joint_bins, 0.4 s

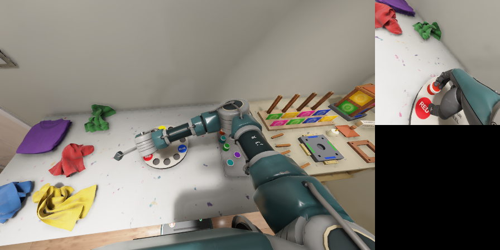R joints 74 8 -106 101 31 -67 87, 450 181 62, 0 5 -100, 91 42 2, 44, tips 15 17 124, 24 76 125, 6 76 124, -10 40 65, -22 39 59. Torso joints 740. Base. Camera 127 -10 654, 61 -6 -79, -11 -99 0

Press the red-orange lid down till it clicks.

121 127 125 122 121 132 129 119 128 128 128 128 129 128 128 128 128 128 128 128 128 128 128 128 128 128 128
